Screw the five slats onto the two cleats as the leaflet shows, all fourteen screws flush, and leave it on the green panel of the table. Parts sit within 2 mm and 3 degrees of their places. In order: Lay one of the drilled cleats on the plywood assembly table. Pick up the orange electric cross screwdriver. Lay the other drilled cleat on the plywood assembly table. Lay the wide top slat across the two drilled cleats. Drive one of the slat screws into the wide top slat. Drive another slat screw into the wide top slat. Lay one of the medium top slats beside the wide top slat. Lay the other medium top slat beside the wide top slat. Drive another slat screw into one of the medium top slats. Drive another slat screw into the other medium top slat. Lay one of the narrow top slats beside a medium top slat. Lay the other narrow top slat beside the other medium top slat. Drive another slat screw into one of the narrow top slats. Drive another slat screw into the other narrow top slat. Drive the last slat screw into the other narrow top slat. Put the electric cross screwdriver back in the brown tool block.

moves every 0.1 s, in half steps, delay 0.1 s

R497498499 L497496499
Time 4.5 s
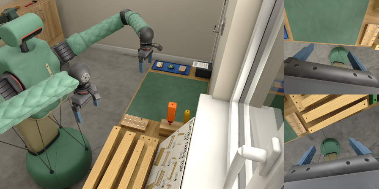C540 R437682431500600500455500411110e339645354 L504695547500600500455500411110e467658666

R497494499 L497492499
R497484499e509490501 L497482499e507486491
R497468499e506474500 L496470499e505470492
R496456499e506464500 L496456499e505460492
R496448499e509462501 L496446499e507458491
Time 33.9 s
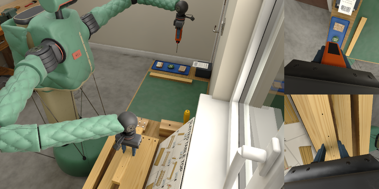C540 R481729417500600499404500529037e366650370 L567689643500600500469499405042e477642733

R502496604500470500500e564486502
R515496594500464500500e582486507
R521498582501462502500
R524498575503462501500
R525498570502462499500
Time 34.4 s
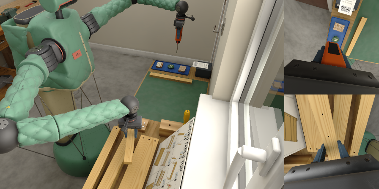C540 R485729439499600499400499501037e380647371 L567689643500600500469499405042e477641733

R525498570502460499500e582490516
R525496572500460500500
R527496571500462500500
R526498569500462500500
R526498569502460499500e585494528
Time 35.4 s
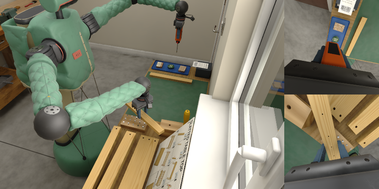C540 R500729476500600499424500435037e419643381 L567689643500600500469499405042e477642733

R526496569502462499500e578500542
R525498572502460499500e576502543
R526500569502462499500e576502547
R529508566500464500500
R539530553500468500500
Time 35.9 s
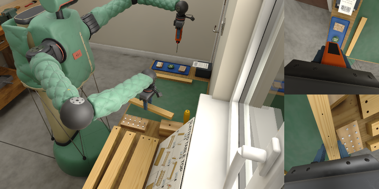C540 R507730495500600500451500413037e438642392 L567689644500600500469499405042e477642733

R546554534500474500500
R545566513502484499500
R539564498501494497500
R526550490e523528518
R516534493e517518514 Le510496493
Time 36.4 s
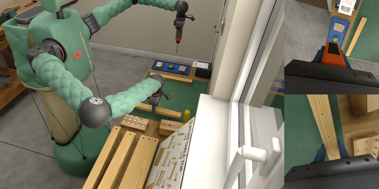C540 R519745501500600500466500406037e451650400 L567689643500600500469499405042e477642733

R506516495
hold
hold
R497496499
hold
hold
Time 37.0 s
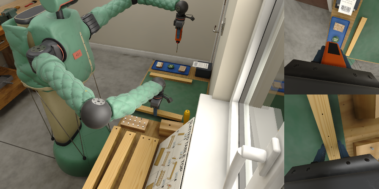C540 R520748500500600500466500406037e452652401 L567689644500600499469499405042e477642733

R497506499500496500500
R495516498500494500500
R495520498
R497514499500498500500
R497510499
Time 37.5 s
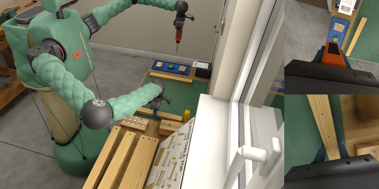C540 R520752500500600500468500405037e452654402 L567689643500600499469499405042e477642733

R497506499
hold
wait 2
R497502499500500500511
hold
hold
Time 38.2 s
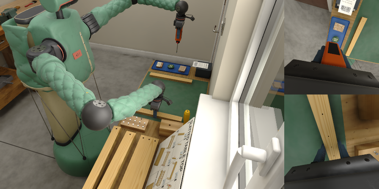C540 R520753500500600500469500405046e452655402 L567689643500600499469499405042e477642733

hold
R498482501
R498460501
R497434499
R497412497
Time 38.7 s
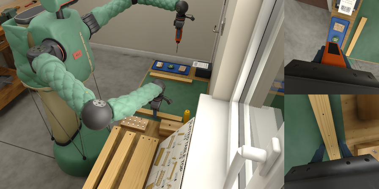C540 R520750500500600500469500405048e452653402 L567689643500600499469499405042e477642733

R493406485500506500540e489454494
R489414465500516500540e472456482
R484438444500526500540
R477468423500534500540
R475486415500536500538
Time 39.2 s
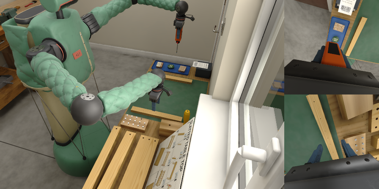C540 R518730494500600500459500409072e444643396 L567689644500600499469499405042e477642733

R474496411500538500500e439504461
R473498409500540500500e438502464
R474498411500540500500
R474496411500540500500
R474498413500538500500
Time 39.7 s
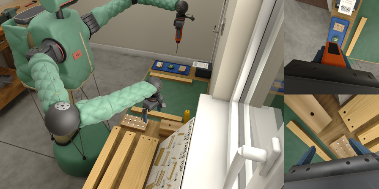C540 R512728471500600500430500429110e425642384 L567689643500600499469499405042e477642733

R474498411500540500500e438508473
R474498411500540500500e439504477
R474496413500538500500e440504479
R474498413500538500500e441508480
R474496411498538501500
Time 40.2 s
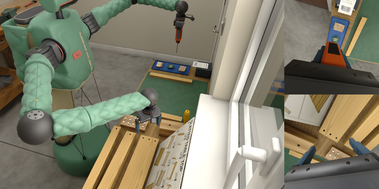C540 R506728448500600500409500458110e405644376 L567689643500600499469499405042e477642733

R473498414498538501500
R474498413499538498500
R474498411499540498500
R473498409500540500500e450504492
R474498411500540500500
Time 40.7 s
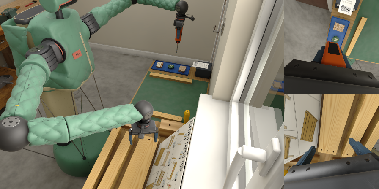C540 R499728425500600500400500492110e387647372 L567689643500600499469499405042e477642733

R475502415500538500500
R474510417500536500500
R479526428500532500500
R484548448500522500500
R489556470498512501500e506510499
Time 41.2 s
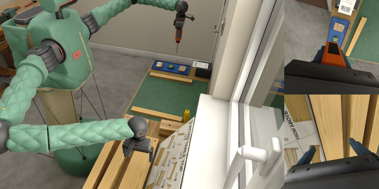C540 R493731403500600500403500525110e373649370 L567689643500600499469499405042e477642733

R494548487498506501500
R498530496
R498512501
R498498501499500498500
hold
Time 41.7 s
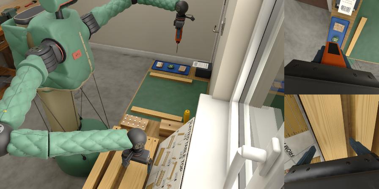C540 R492742399499600500405499531110e374652370 L567689643500600500469499405042e477642733

hold
hold
hold
R498516501
R498532501
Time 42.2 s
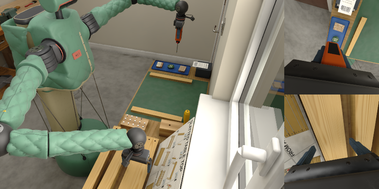C540 R492742399500600500405500531110e374652370 L567689643500600500469499405042e477642733

R498540501
R497534499
R497526499
R497516499
R498506501
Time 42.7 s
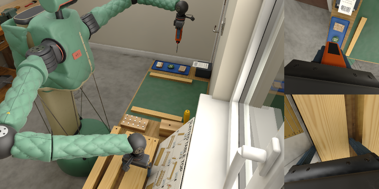C540 R492751399500600500405500531110e376654370 L567689643500600500469499405042e477642733

hold
hold
R498498501500500500460
R497498499500500500460
R497498499500500500460
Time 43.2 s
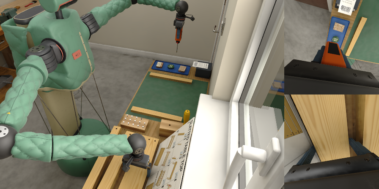C540 R492751399500600499405500532104e376654370 L567689643500600500469499405042e477642733

R497498499500500500490
R498498501500500500490
R500498500500500500490
hold
hold
R497498499
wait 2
R498480501
R498462501e507488501
R498440501e503478501
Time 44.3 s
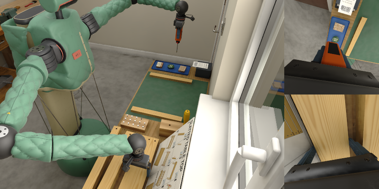C540 R492751399500600499405500531104e376654370 L567689643500600500469499405042e477642733

R498426501
R500414509
R504412520
R513432549
R522458580
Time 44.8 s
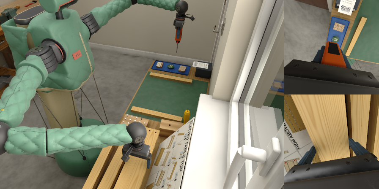C540 R493731402500600499405500532104e374649370 L567689643500600500469500405042e477642733

R529480601e577482510
R529490605e582482512
R530492607e587490514
R528496608502500499500e591492518
R528496608e596492523
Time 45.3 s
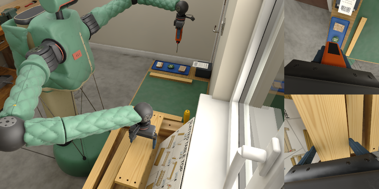C540 R500727426500600499405500532104e388646372 L567689643500600500469499405042e477642733

R528496608e597496527
R529494605e596494529
R528496608500500500500e604494537
R527496604e598496537
R528494608e600494543
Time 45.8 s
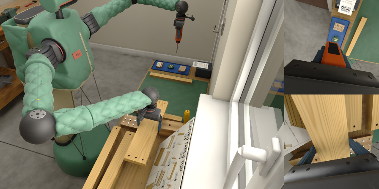C540 R508728454500600499405500533104e411643378 L567689643500600500469499405042e477642733

R529494605e600498547
R530494607e603498555
R529494605e597498555
R527496606502500499500e598504563
R528496606e596504567
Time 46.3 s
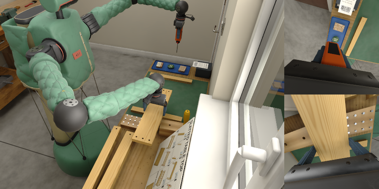C540 R517727482500600499405500533104e435641390 L567689643500600499469499405042e477642733

R528496608e596506573
R529494605499500498500e590502574
R529494603e588508579
R530492607e584508581
R527494604502500499500e579508585
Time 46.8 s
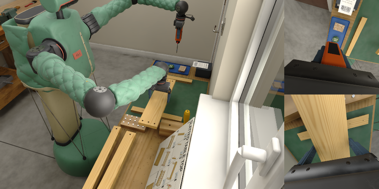C540 R525728510500600499406500533104e458641408 L567689644500600500469499405042e477642733

R527494604e577512588
R527496604e575514594
R528506602e567516591
R525522590
R519540566500502500500
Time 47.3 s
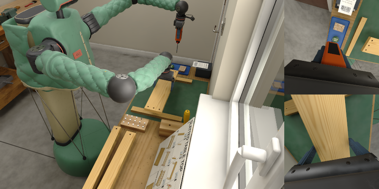C540 R533729538500600499406500534104e476642429 L567689644500600499469499405042e477642733

R510552542
R501550517
R499536503
R497514499
R497502499
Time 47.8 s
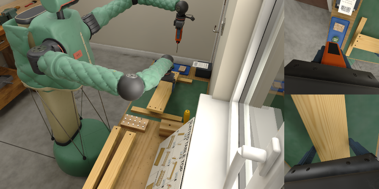C540 R536742549500600499406500535104e483651440 L567689643500600500469499405042e477642733

hold
hold
hold
hold
hold
hold
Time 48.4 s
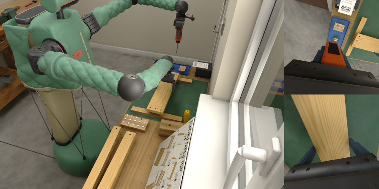C540 R536742549500600499406500534104e483651440 L567689643500600499469499405042e477642733

hold
R495494498
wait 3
R499504498499496498500
R499516498499494498500
R497518499500496500500
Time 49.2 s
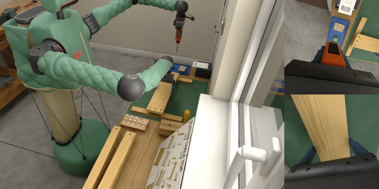C540 R536742549500600499406500533104e483651439 L567689643500600499469499405042e477642733

R497512499
R497506499
R497504499
hold
hold
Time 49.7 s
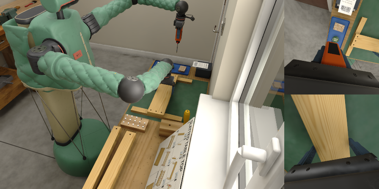C540 R536747549500600499405500532104e483654440 L567689643500600499469499405042e477642733

hold
R497494499
hold
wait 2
R497494499500500500510 L484494479
L472496456
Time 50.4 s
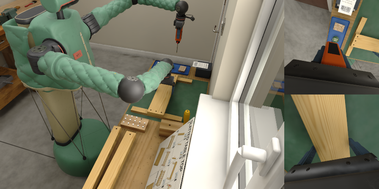C540 R536747549500600499405500532104e483654440 L567689643500600499469499405042e477642733

R497476499 L458498431
R497454497 L451500415
R497432497 L444502404e542476466
R493424490500498500460 L442502403
R481434462500498500460 L442500403
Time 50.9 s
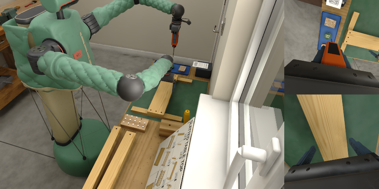C540 R536739548500600499405500532110e483649439 L557691626500600500469500405042e483639728

R465452432500500500460 L440500400
R455476408500502500476e450488426 L442500399e557478446
R452490401e443494420 L443502401e555470442
R448496398500500500500e438498420 L443502403
R446498397e431502419 L441502402
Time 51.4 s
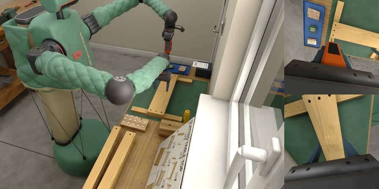C540 R528728531500600499405501532069e471643422 L542692600500600500469500405042e495633717

R449496400e429504424 L442502405
R448498398e422504423 L442502403
R447496396e420506428 L443500401
R448498398e417506432 L443500403
R449498396e412506434 L441502402
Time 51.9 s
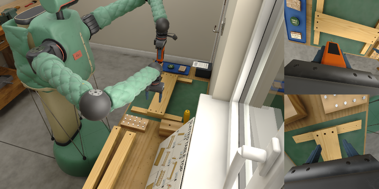C540 R515728505500600499405501531069e450642401 L527694575500600500469500405042e509625699

R449498396e406508437 L441502402
R448498398e403508440 L443502403
R447498401e401510445 L444502404
R449496400e399510451 L444502404
R449496400e397512456 L444502404
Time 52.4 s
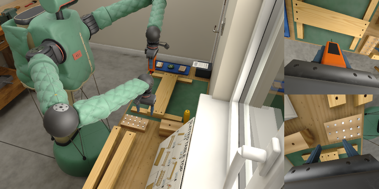C540 R501729477500600499405501531069e423643383 L513696549500600500469500405042e522618673

R451496399500500500500e398512462 L442502405
R448498398e396514468 L442502403
R450496402e395514470 L444502404
R450496402e398516478 L443504407
R449496400e395516481 L443502407
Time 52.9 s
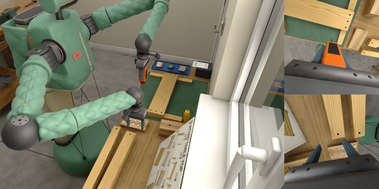C540 R488729451501600500405501531069e392645373 L498698523500600500469500405042e530614642

R450498402e403518489 L443502407
R449496400e403518493 L443502407
R449496400e404520497 L442502405
R450496402e415518501 L445500406
R451502406 L446502408
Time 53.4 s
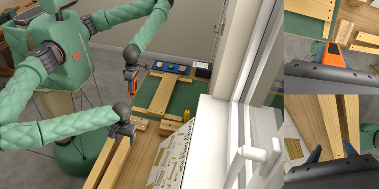C540 R474728421501600500405501531069e358651370 L482699495500600500469500405042e530612604

R460516419 L451506419
R469530440 L459512433
R483534466 L475520459
R492530486 L487526482
R497516499 L494518496
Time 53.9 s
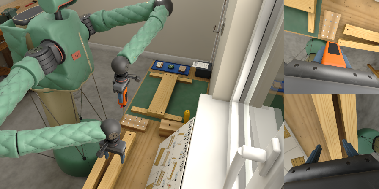C540 R466734404500600500405500531069e347654371 L472703478500600500469500405042e528614587

R499502503
R499496503
L499494503
hold
hold
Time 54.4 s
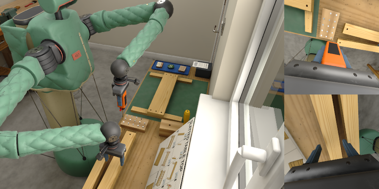C540 R465737404500600500405500531069e346655371 L471706477500600500469500405042e528616585

hold
hold
R500496504 L500496504
R501494506 L500496509
hold
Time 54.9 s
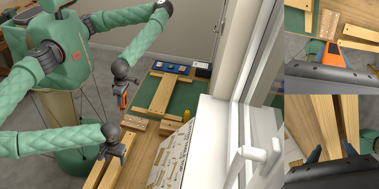C540 R466737404500600500405500531069e347655371 L471706477500600500469500405042e528616585

R500496504 L500496504
hold
hold
L497506503
L495514504
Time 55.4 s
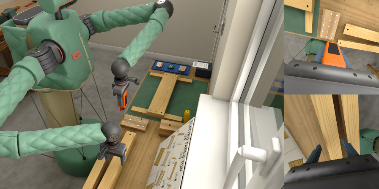C540 R466737404500600500405500531069e347655371 L472706477500600500469500405042e528616585

L495518504
L497514503
L499510503
L498506501
R499496503 L498506501
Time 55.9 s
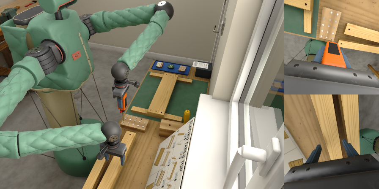C540 R466737405500600500405500531069e347655371 L471711478500600500469500405042e529619585

L498508501
hold
L499506503
L497502503
L497496503
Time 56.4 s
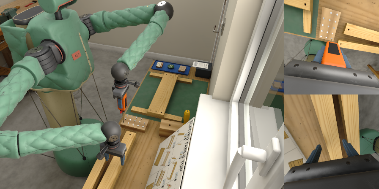C540 R466737405500600500405500531069e347655371 L471711477500600499469499405042e529619584

L497488503
L497478503
L497466503e495488498
L499460503e493482499
L499456503
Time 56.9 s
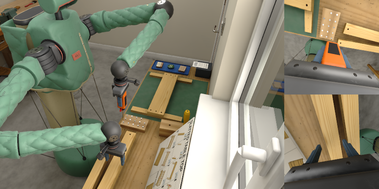C540 R466737405500600500405500531069e347655371 L471707477500600500469500405042e528617585

L501452502
L507448506
L518448512
L544462524
L566480536
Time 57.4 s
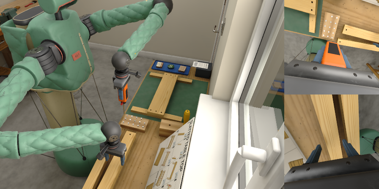C540 R466737405500600500405500531069e347655371 L474695479500600500469500405042e527612589

L585492543e516514561
L593494546e515514563
L593494546e513518560
L593496546e513522558
L590496545e509520555
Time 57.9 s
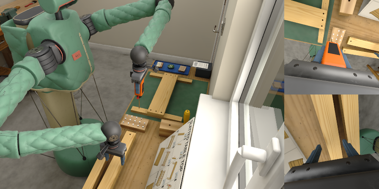C540 R466737405500600500405500531069e347655371 L497694489499600500469499405042e531613607

L588496544e508518551
L579496539
L566500534
L544510524
L524518515
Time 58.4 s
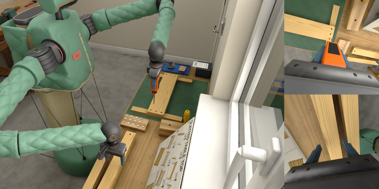C540 R466737405500600500405500531069e347655371 L518695499499600500469499405042e533617622

L510512507
hold
hold
hold
L499496503
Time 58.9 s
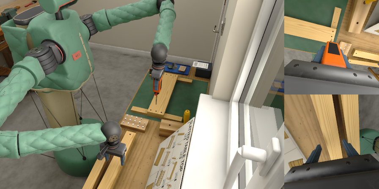C540 R466737405500600500405500531069e347655371 L520697500500600500469500405042e533619624

hold
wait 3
L496494502
hold
hold
hold
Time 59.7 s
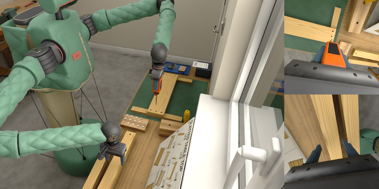C540 R466737405500600500405500531069e347655371 L520698500500600500469500405042e533619624

L482496495
L460498485
L438500473e499496448
L424500468e496494438
L414500464e495494430
L409502462
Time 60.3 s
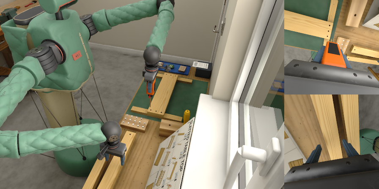C540 R466737404500600500405500531069e346655371 L508698495500600500469500405042e533617616

L406502461
L409502462
L409502462
L414504464e484496420
L422508467e484500424
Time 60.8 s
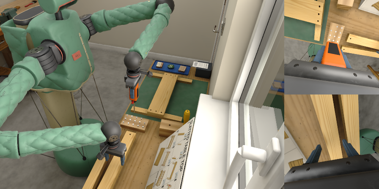C540 R466737405500600500405500531069e347655371 L485700484500600500469500405042e531616598

L438512475
L463518486
L482522495
L494514501
hold
